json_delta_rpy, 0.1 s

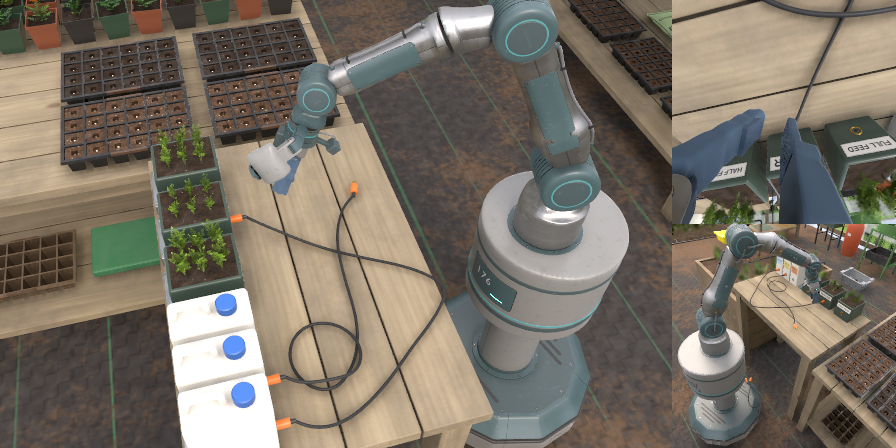R 567 -282 975, 33 -8 -94, 67 72 17, 25. Base. Camera 966 598 1973, -34 -56 -76, -86 52 0

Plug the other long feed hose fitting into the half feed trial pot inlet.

{"arm": {"position": {"x": -15.3, "y": 4.0, "z": 0.0}, "rotation": {"roll": 1.2, "pitch": -1.5, "yaw": -6.5}}}
